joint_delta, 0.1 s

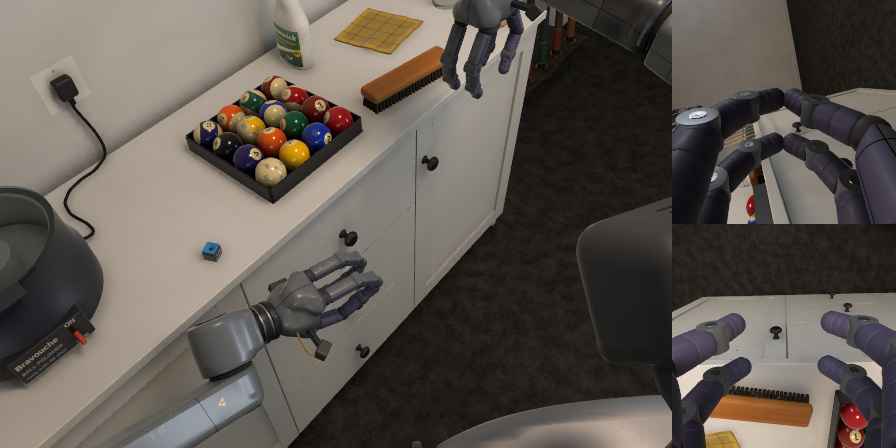R joints 107 8 -97 47 106 -98 -95, 792 -58 372, 0 0 -100, -71 71 0, 64, tips 22 -42 176, 22 41 176, -22 41 176, -22 -41 176. L joints 88 99 -130 132 13 20 31, 517 174 191, 53 -80 -27, 0 32 -95, 0, tips 22 8 175, 22 -8 176, -22 -8 175, -22 8 175. Torso joints 432. Camera -29 173 952, 66 4 -75, -5 -99 -10

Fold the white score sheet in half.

R501500500500500500500501t500500500i500500500m500500500r500500500 L573512413532657461340500t500497499i500505498m500503499r500497499
